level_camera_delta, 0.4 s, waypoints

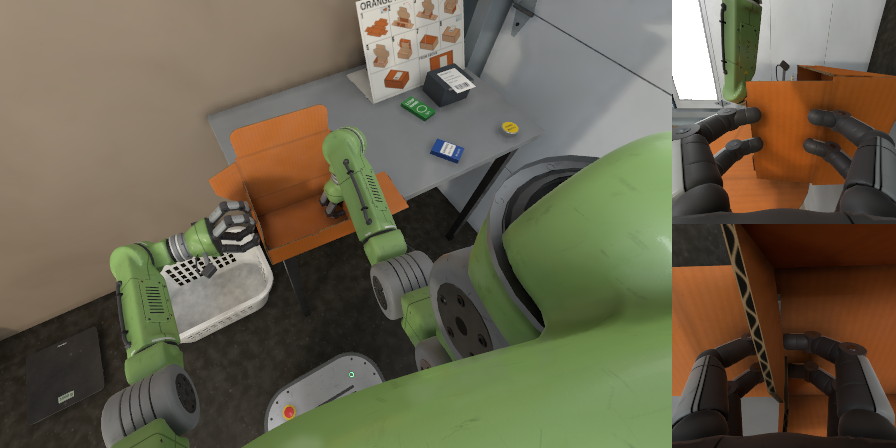R 16 722 474, -1 100 4, -91 1 -41, 0, tips 19 -8 127, 18 5 126, -18 6 128, -18 -7 128. L -179 592 355, 91 5 41, -4 100 -2, 45, tips 18 31 130, 18 -31 131, -18 -31 130, -18 30 130. Base. Camera 1518, 0 86 51, 100 0 0

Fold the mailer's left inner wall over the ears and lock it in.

R500512497499500500500t500513493i500482489m500479485r500522485 L502533503490500521501t500500500i500500500m500500500r500502501 B500500500
